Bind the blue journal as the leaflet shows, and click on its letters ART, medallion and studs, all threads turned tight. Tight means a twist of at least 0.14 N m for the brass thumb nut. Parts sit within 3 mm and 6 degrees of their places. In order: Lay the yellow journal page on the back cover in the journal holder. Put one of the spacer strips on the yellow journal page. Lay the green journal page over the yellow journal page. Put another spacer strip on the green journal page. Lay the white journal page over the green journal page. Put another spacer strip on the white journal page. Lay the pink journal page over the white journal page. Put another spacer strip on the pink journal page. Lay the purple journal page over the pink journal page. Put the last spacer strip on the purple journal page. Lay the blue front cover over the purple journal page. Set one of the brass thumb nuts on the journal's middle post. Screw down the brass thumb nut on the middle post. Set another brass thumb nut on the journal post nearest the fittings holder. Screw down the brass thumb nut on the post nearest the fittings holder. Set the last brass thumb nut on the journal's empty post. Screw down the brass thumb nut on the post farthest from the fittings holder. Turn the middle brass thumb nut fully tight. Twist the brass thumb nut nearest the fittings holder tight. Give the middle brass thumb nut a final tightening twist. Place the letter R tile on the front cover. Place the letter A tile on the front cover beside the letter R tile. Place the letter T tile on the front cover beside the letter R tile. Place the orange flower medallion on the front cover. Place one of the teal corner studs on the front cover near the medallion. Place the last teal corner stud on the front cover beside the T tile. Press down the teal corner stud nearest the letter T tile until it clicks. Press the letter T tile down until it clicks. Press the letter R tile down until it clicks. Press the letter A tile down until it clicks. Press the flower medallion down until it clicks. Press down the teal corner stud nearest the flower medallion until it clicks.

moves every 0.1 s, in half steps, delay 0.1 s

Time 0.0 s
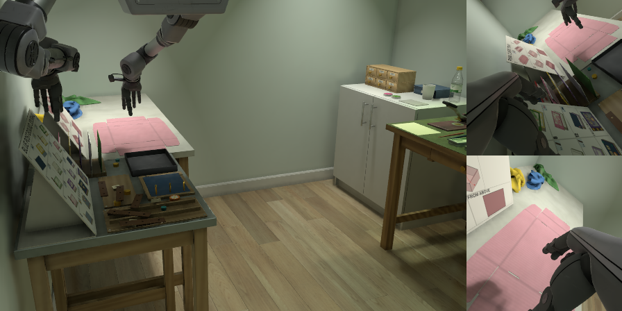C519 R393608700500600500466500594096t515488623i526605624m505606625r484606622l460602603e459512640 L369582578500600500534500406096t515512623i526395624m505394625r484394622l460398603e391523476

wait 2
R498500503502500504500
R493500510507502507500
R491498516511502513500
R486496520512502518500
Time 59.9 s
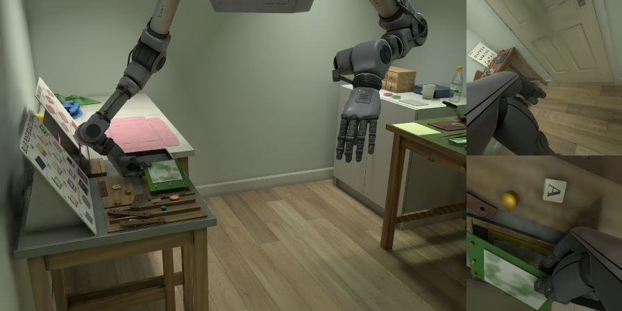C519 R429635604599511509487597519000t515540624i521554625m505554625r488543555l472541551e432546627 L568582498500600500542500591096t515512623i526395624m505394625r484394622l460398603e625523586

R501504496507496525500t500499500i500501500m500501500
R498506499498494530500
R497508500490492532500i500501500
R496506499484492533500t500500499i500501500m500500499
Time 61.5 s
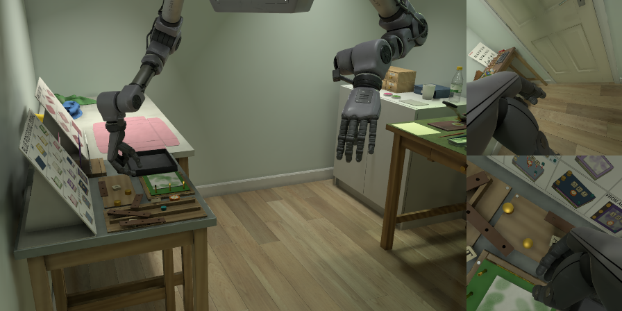C519 R421630590564575514429565472014t515532624i522561625m505561625r489540566l473538559e444535652 L568582498500600500542500591096t515512623i526395624m505394625r484394622l460398603e625523586

R502490472491486509500
R501496488
hold
hold
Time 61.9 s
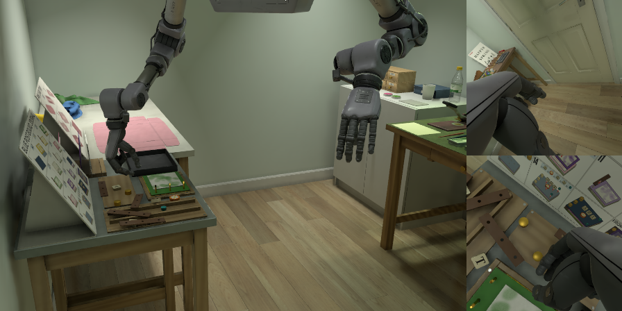C519 R421628586560578515429561465014t515532624i522561625m505561625r489541566l473537559e445536651 L568582498500600500542500591096t515512623i526395624m505394625r484394622l460398603e625523586

hold
Rt500495502i500506502m500497497
Rt500482503i502521503m500486485
Rt500467501i503534501m500482468
Rt500463497i503534497m500489460
Rt500473496i502522496m500497470
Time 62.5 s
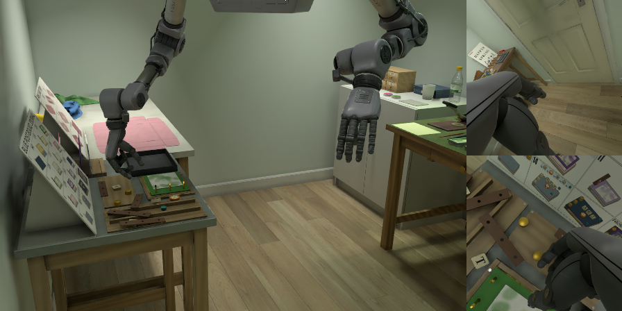C519 R421628586560578515429561465044t515508627i524590628m505544600r489541566l473537559e445536651 L568582498500600500542500591096t515512623i526395624m505394625r484394622l460398603e625523586

Rm500500485
Rm500499494
Rm500500496
R500500497500498500500t501501500i500499500
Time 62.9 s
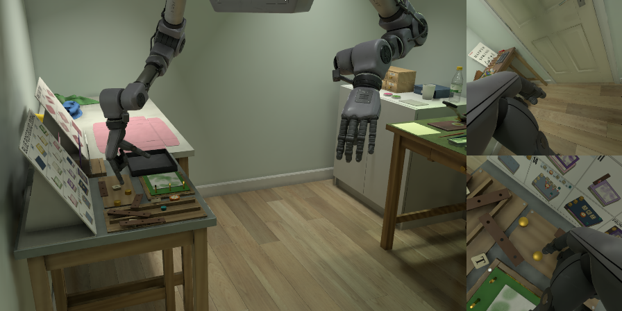C519 R421628586560578515429561465071t514488623i526605625m505543577r489541566l473537559e445536651 L568582498500600500542500591096t515512623i526395624m505394625r484394622l460398603e625523586

R501502488497494505500t501505501i500495501
R503504475494488508500t500508501i499492501
R505504462491480513500t500510501i499491501
R504506453487476515500t500510500i499490500
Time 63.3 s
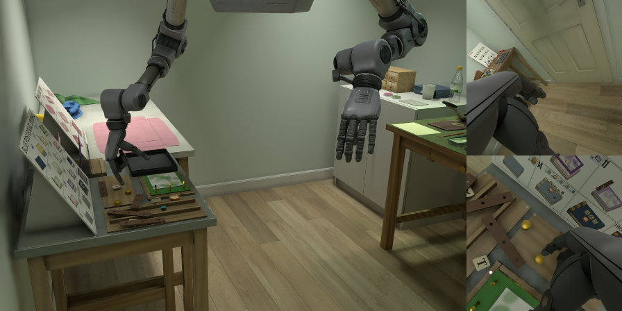C519 R421629583556581516429557459061t515495624i525597626m505544575r489541566l473537559e450539648 L568582498500600500542500591096t515512623i526395624m505394625r484394622l460398603e625523586

R505506452487476515500t500510496i499490495
R505506452488476516500t500510491i499490491
R503506451487476518500t500510487i499491487
R504508453486474517500t500510488i499491489
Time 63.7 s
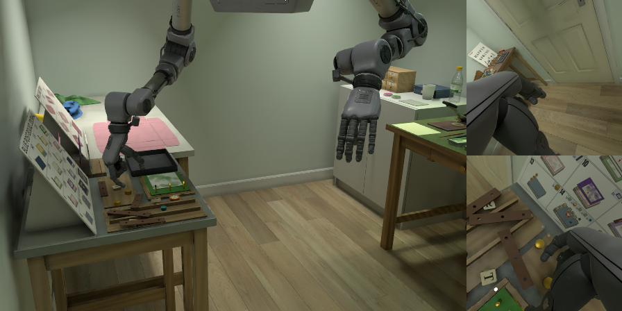C519 R422631572542589517432544441040t515509618i524583619m505544575r489541566l473537559e458545642 L568582498500600500542500591096t515512623i526395624m505394625r484394622l460398603e625523586

R504508453487474515500t500510493i499491493
R504506453487476515500t500504499i500501500
R505506452486476517500t500506499i499494498m500500498r500500499l500500499
R504508453487476518500t500502499i500497499m500500499r500499500l500500501
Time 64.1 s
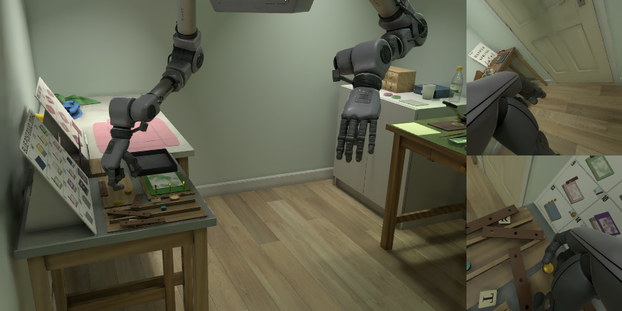C519 R422632562528595515441530425026t515518610i524576611m505544575r489541566l473537559e464549636 L568582498500600500542500591096t515512623i526395624m505394625r484394622l460398603e625523586

R504508453487476518500t500504499i500498499l500500501
R504506453486474517500i500498500m500500501r500500501
R505506455487474515500t500503499i499495498m500500499r500500499l500500499
R504508453487476515500t500498500i500499500m500500501r500500501l500500499
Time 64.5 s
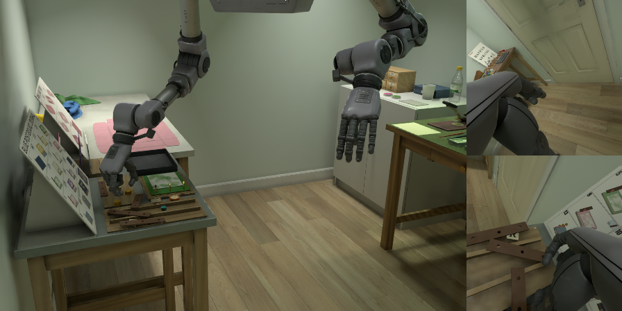C519 R422634552513599509454514412020t516523609i523571610m505544574r489540566l473537560e469552630 L568582498500600500542500591096t515512623i526395624m505394625r484394622l460398603e625523586

R504508453487476515500t500500499i500498500r500500501
R504510456487476515500t500499500i500501501m500500501r500500501
R502516470490484510500
R502522487497492505500
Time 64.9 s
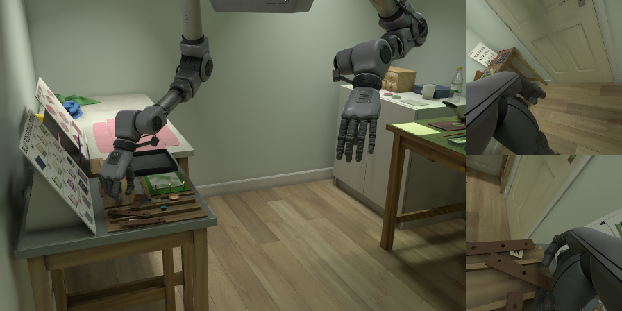C519 R422637541501600501470501405019t516523608i523569610m505544574r489540566l473537559e470554624 L568581498500600500542500591096t515512623i526395624m505394625r484394622l460398603e625523586

R501518496
R500512500
hold
hold
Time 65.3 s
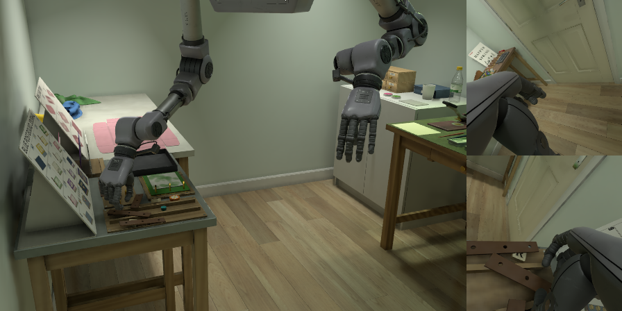C519 R423640541500600501471501404019t516522608i523570610m505544574r489540566l473537559e470555622 L568582498500600500542500591096t515512623i526395624m505394625r484394622l460398603e625523586

hold
R501504498500502500500
R501510498498506499500
R500516497498508499500
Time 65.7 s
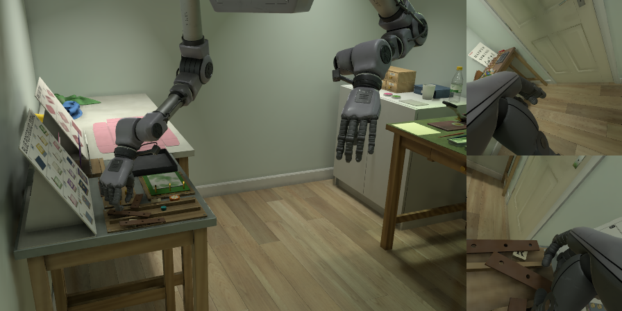C519 R423641540500600500468500405019t516522608i523570610m505544574r489540566l473537559e470555622 L568582498500600500542500591096t515512623i526395624m505394625r484394622l460398603e625523586

R500518497498508499500
R501516496498506499500
R501514498500504500500
R500510500
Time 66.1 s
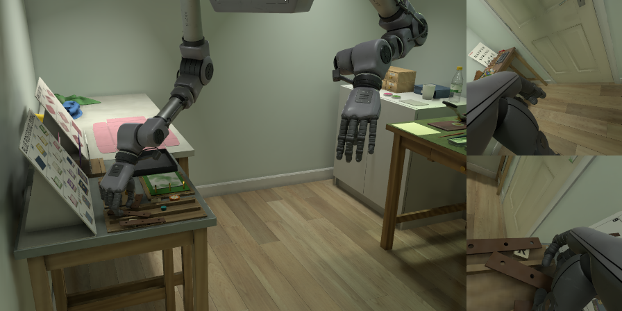C519 R423644540501600499465500406019t516522608i523570610m505544574r489540566l473537559e471556619 L568582498500600500542500591096t515512623i526395624m505394625r484394622l460398603e625523586

R500506500
hold
hold
Rt500502500i500498500
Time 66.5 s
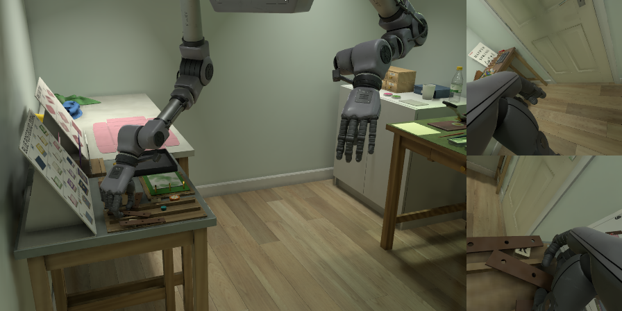C519 R423645540501600500465500406019t516522608i523570610m505544574r489540566l473537559e471556619 L568582498500600500542500591096t515512623i526395624m505394625r484394622l460398603e625523586

Rt500505500i500495500
hold
Ri500495500
Ri500495500
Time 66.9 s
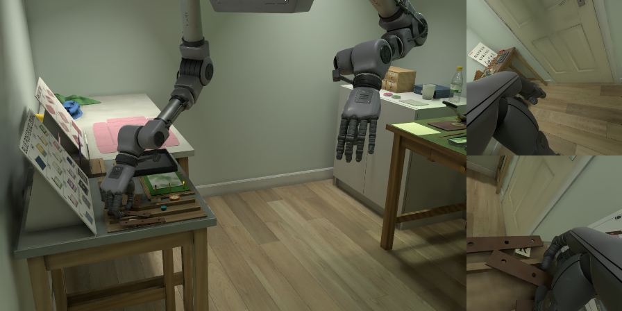C519 R423645540501600500465500406012t516527608i522565610m505544574r489540566l473537559e471556619 L568582498500600500542500591096t515512623i526395624m505394625r484394622l460398603e625523586

Rt500501500i500495500
Rt500502500i500495500
Rt500503500i500495500
Rt500500499i500499500
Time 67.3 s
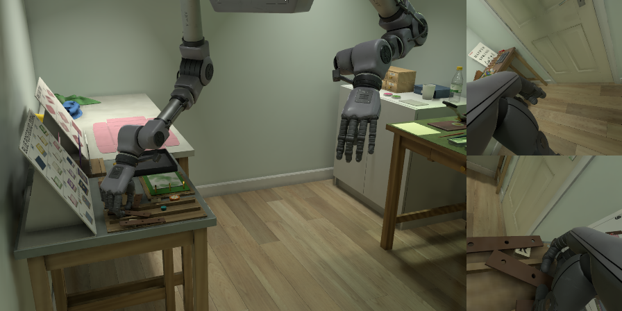C519 R423645540501600499465500406009t516528609i522560610m505544574r489540566l473537559e471556619 L568582498500600500542500591096t515512623i526395624m505394625r484394622l460398603e625523586

Rt500503499i500497498m500500498r500500498l500500499
Rt501505498i500496497m500500497r500500497l500500497
Rm500500497r500500497
Rt501507498i500494497m500500497r500500497l500500498
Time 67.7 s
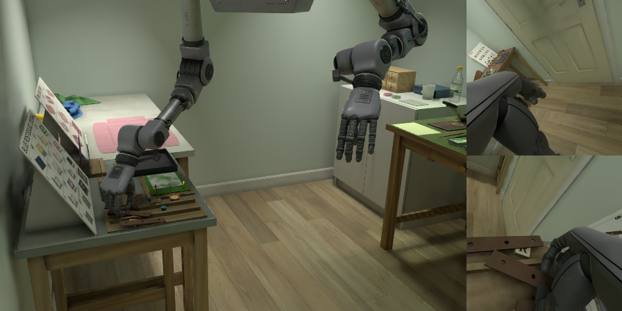C519 R423645540501600500465500406009t515528608i522560610m505544572r489540564l473537557e471556619 L568582498500600500542500591096t515512623i526395624m505394625r484394622l460398603e625523586

Rm500500497r500500497l500500498
Rm500500497r500500497l500500498
Rm500500497r500500497l500500498
R500498500
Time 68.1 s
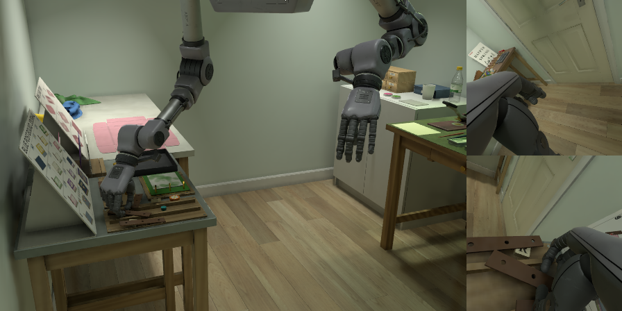C519 R423645540501600500465500406009t515528609i522560610m505544568r489540560l473537554e471556619 L568582498500600500542500591096t515512623i526395624m505394625r484394622l460398603e625523586

R500494500m500500497r500501497l500501498
R500490500
R500486500m500500497l500501498
R500486500m500501498r500501499l500501499
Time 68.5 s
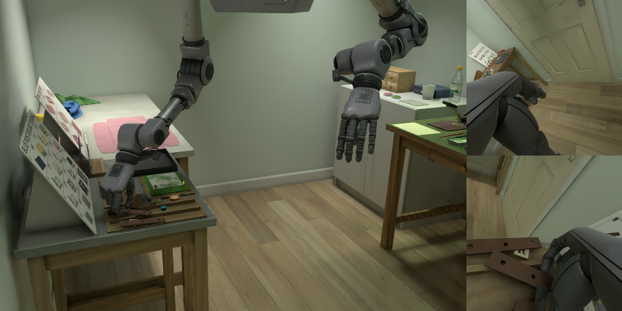C519 R423643540501600500465500406009t515528609i522560610m505544564r488541557l473539552e471556620 L568582498500600500542500591096t515512623i526395624m505394625r484394622l460398603e625523586

R504486508500498500500
R532484545500482500500
R559482586500464500500m500500499r500501499l500501499
R574482609500456500500
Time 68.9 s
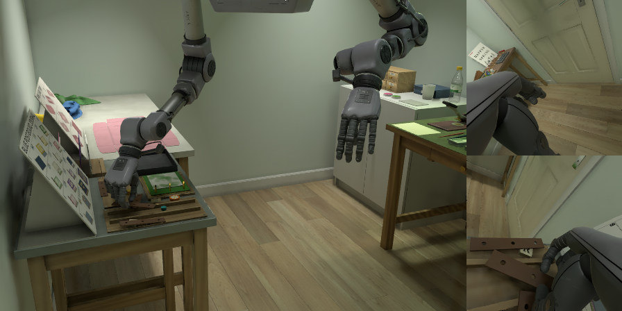C519 R429640549501600500477500403009t515528609i522560610m505545563r488542556l472539551e473551630 L568582498500600500542500591096t515512623i526395624m505394625r484394622l460398603e625523586

R574480607500456500500
R576480608500456500500
R569482600498458499500
R544494566498472499500
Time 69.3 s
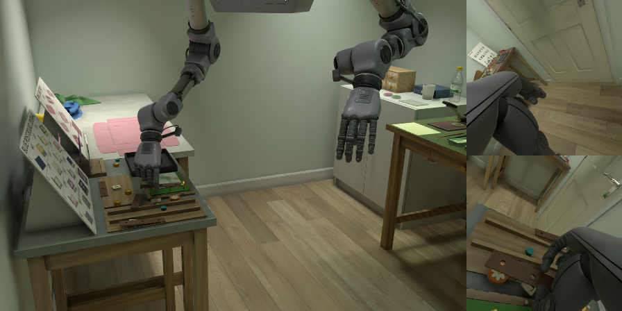C519 R445635572499600500510500400009t515528609i522560610m505545563r488543556l472540551e476539650 L568582498500600500542500591096t515512623i526395624m505394625r484394622l460398603e625523586

R519506528501488498500
R505508506501496498500
hold
hold
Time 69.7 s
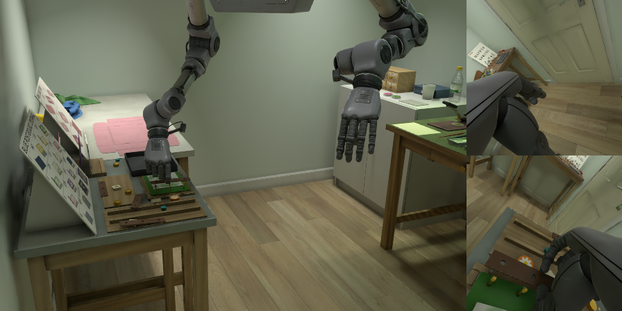C519 R447636576500600500515500401009t515528609i522560610m505545563r488543556l472540551e475537652 L568582498500600500542500591096t515512623i526395624m505394625r484394622l460398603e625523586

hold
R497502505
R495504511500498500500
R495508514
R496510512500498500500
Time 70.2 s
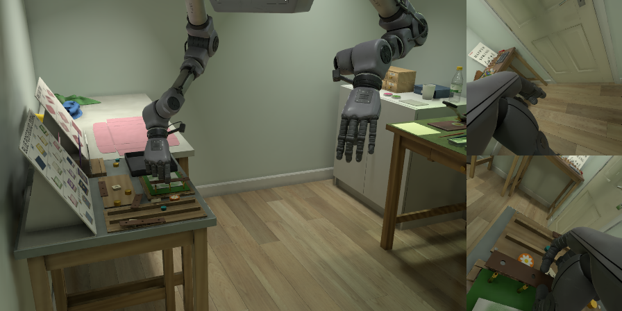C519 R447637577500600500516500401009t515528609i522560610m505545563r488543556l472540551e473536653 L568582498500600500542500591096t515512623i526395624m505394625r484394622l460398603e625523586

R497510508
R499510502
R501512498
R500510500
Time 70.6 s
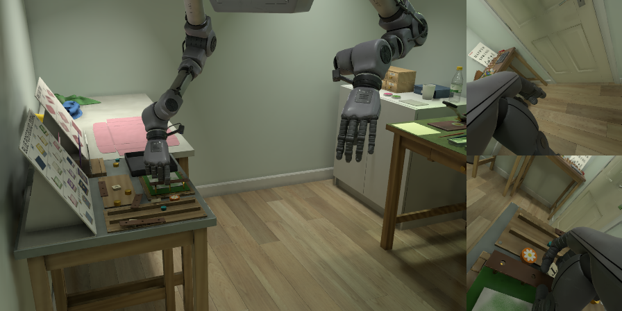C519 R446639579500600500517500401009t515528609i522560610m505545563r488543556l472540551e472537653 L568582498500600500542500591096t515512623i526395624m505394625r484394622l460398603e625523586

R500508500
R500508500
hold
hold
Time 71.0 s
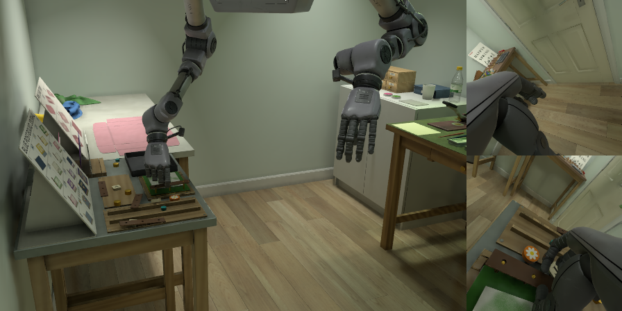C519 R446641579500600500517500401009t515528609i522560610m505545563r488543556l472540551e472538652 L568582498500600500542500591096t515512623i526395624m505394625r484394622l460398603e625523586

hold
R500504500
R500508500
R500510500
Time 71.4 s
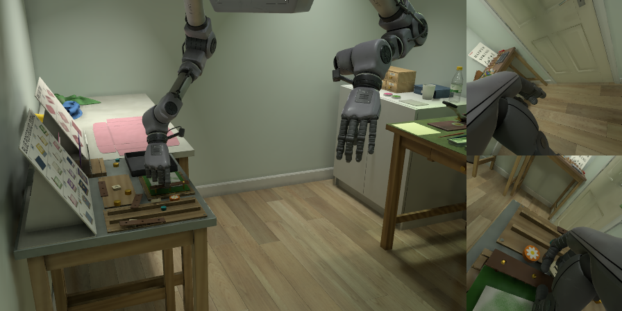C519 R446642579500600500517500401009t515528609i522560610m505545563r488543556l472540551e472538651 L568582498500600500542500591096t515512623i526395624m505394625r484394622l460398603e625523586

R500512500
R500514500
R498514499
R498514499
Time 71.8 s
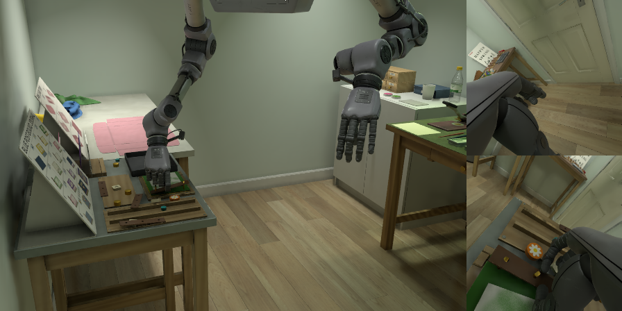C519 R446644579500600500517500401009t515528609i522560609m505545563r488543556l472540551e472539650 L568582498500600500542500591096t515512623i526395624m505394625r484394622l460398603e625523586

Rt501505498i500496499
R500502500t500502499i500499499
Rt500499500i500500499
Ri500501500
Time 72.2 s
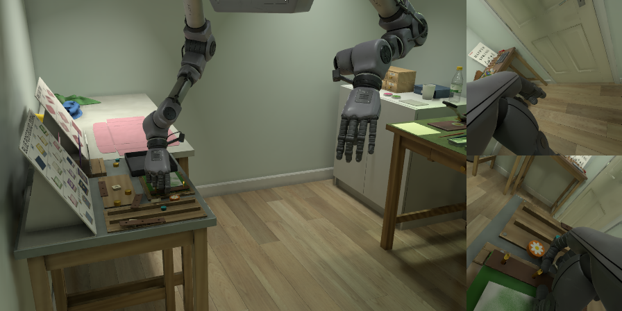C519 R446646579500600500517500401009t515528609i522560610m505545563r488543556l472540551e472540649 L568582498500600500542500591096t515512623i526395624m505394625r484394622l460398603e625523586

Rt500498500i500501500
Rt500497500i500505500m500499503r500499502l500499502
Ri500506500m500499506r500499505l500499504
Rt500499500m500500506r500499506l500499504
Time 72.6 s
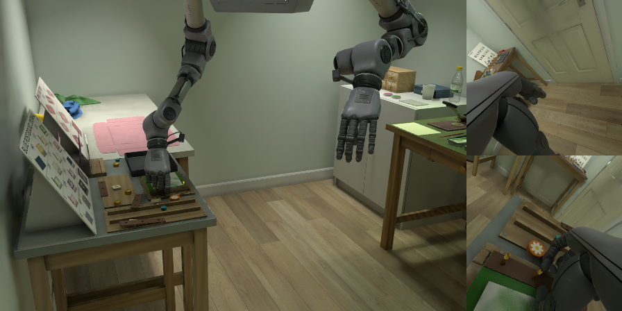C519 R446646579500600500517500401013t515525609i522563609m505544564r488542557l472539552e472540649 L568582498500600500542500591096t515512623i526395624m505394625r484394622l460398603e625523586

Rt500501500m500500506r500499506l500499505
R500490500m500500506r500499505l500499504
R500476500r500499504l500499504
R500466503
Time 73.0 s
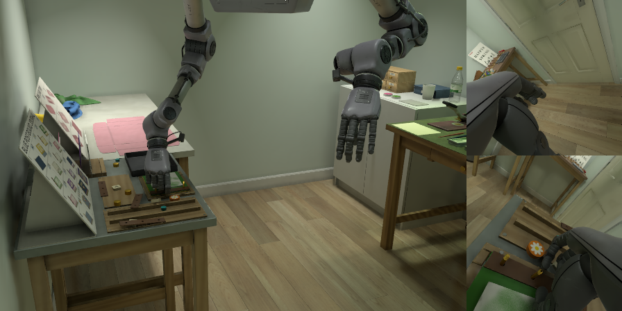C519 R446643579500600500517500401014t515526609i523566610m505543573r489540565l473538558e472539651 L568582498500600500542500591096t515512623i526395624m505394625r484394622l460398603e625523586

R492460497500502500500
R454460475500510500500
R412464452497520500500
R391464442497524500500
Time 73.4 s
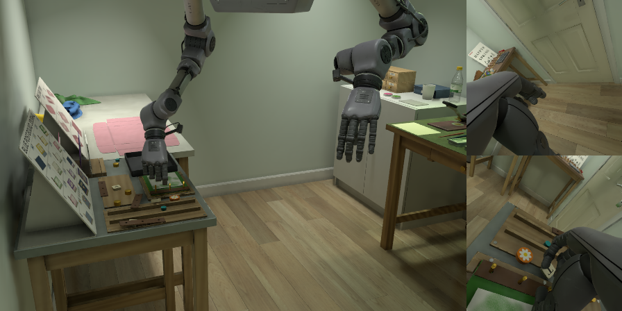C519 R440636575500600500511500401014t515526609i523566610m505544574r489540566l473538559e466538652 L568582498500600500542500591096t515512623i526395624m505394625r484394622l460398603e625523586

R396466446499524502500
R425476461499518502500
R456486476499510502500
R480494491
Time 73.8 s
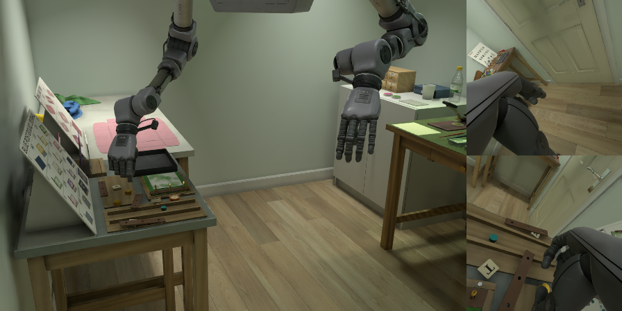C519 R420629565500600499496499400014t515526609i523566610m505544574r489540566l473538559e454540649 L568582498500600500542500591096t515512623i526395624m505394625r484394622l460398603e625523586

R495500497500502500500
hold
hold
hold
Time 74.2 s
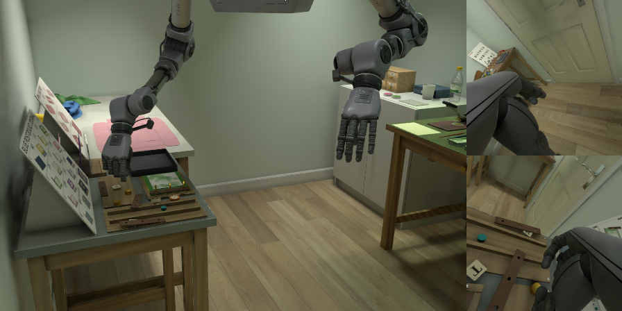C519 R419629564500600499495499400014t515526609i523566610m505544574r489540566l473538559e454540649 L568582498500600500542500591096t515512623i526395624m505394625r484394622l460398603e625523586

Rt500498504i500504506m500500505
Rt500488512i501516514m500504523
Rt500474515i502530515m500528544
Rt500467510i503529508m500552543
Ri502521500m500555525
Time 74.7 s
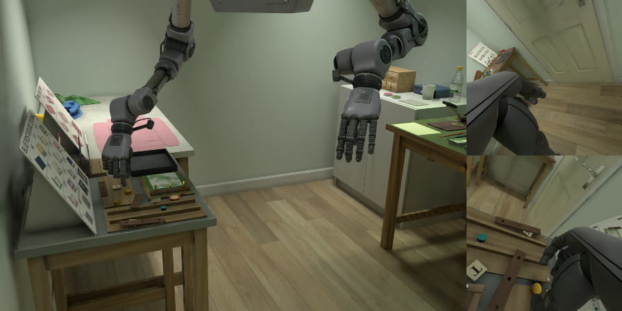C519 R419629564500600499495499400053t515507623i525592626m505558611r489540566l473538559e454540649 L568582498500600500542500591096t515512623i526395624m505394625r484394622l460398603e625523586

Rt500487499m500534506
Rm500516500
hold
hold
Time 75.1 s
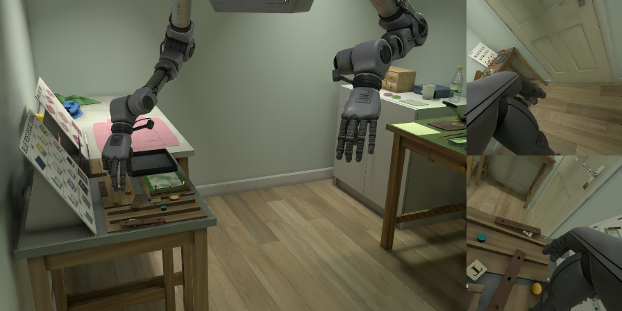C519 R419629564500600499495499400096t515488623i526604625m505606626r489540566l473538559e454540649 L568582498500600500542500591096t515512623i526395624m505394625r484394622l460398603e625523586

B499500499
B495501492
B487503479
B478506465
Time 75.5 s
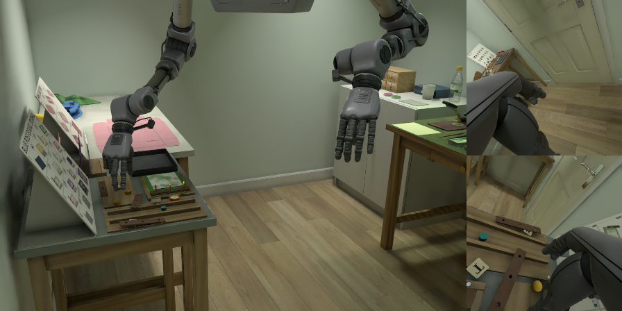C519 R420629569500600498492498400096t515488622i526604625m505606626r489540566l473538559e457540653 L567581499500600500545500589096t515512623i526395624m505394625r484394622l460398603e627523585

R502500504 B470509451
B464511441
B459512433
B456513429
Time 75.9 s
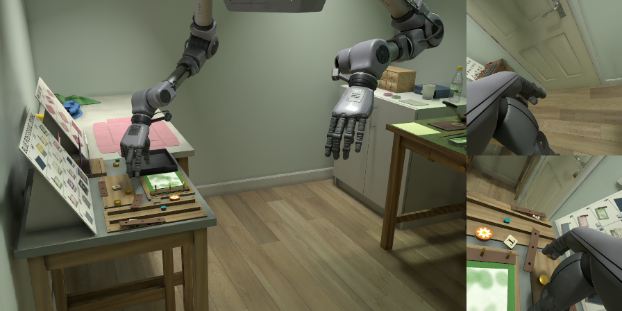C519 R430629597499600499475499403096t515488622i526604625m505606626r489540566l473538559e481540674 L563582503500600500559500580096t515512623i526395624m505394625r484394622l460398603e637523578

B455514427
B457513431
B460512435
B465510444
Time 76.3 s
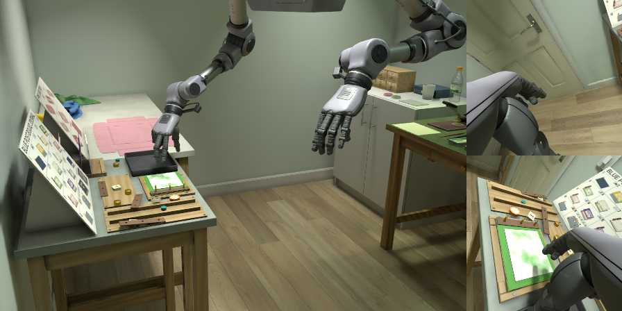C519 R452629634499600499454499411096t515488622i526604625m505606626r489540566l473538559e516540694 L560582511500600500577500564096t515512623i526395624m505394625r484394622l460398603e647523568

B473508456
B481506468
B490503483
hold
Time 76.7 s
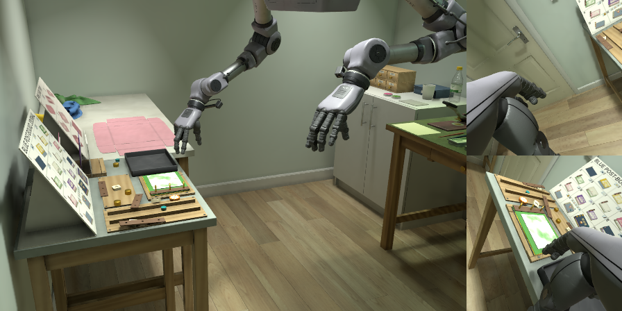C519 R462629644499600499446498416096t515488622i526604625m505606626r489540566l473538559e534540701 L559582513500600500581500558096t515512623i526395624m505394625r484394622l460398603e652523562

hold
hold
hold
hold
R483496500500504500500t500507502i500497501m500496500
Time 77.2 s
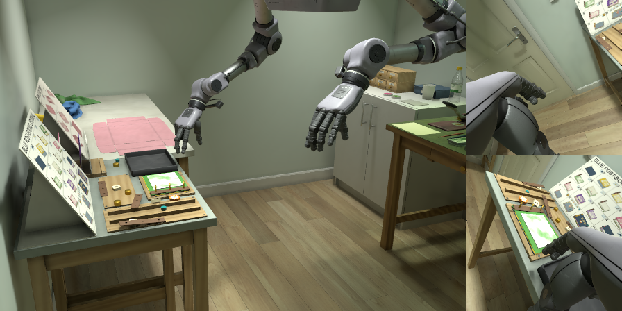C519 R461629644499600499447498415096t515488622i526604625m505606626r489540566l473538559e533540701 L559582513500600500581500558096t515512623i526395624m505394625r484394622l460398603e652523562

R464490502500508500500t500511502i499493501m500493500
R447484502500510500500t500513501i499491500m500490499
R442482503500512500500t500510500i499491499m500490499
R436482504499512502500i499492499m500490500
